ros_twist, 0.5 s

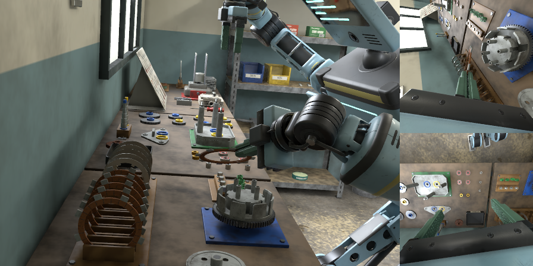R 458 -296 361, 0 0 -100, 0 100 0, 110. L 600 232 188, 29 -83 -48, 10 52 -85, 2. Base. Camera 946 1064 434, -28 -93 -24, -96 27 8

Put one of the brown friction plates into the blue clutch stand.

right_twist: {linear: {x: 0.000, y: 0.000, z: 0.000}, angular: {x: 0.00, y: 0.00, z: 0.00}}
right_gripper: {position: 0.110}
left_twist: {linear: {x: -0.069, y: 0.042, z: -0.062}, angular: {x: -0.55, y: 0.31, z: -0.07}}
left_gripper: {position: 0.000}
cmd_vel: {linear: {x: 0.000, y: 0.000}, angular: {z: 0.000}}
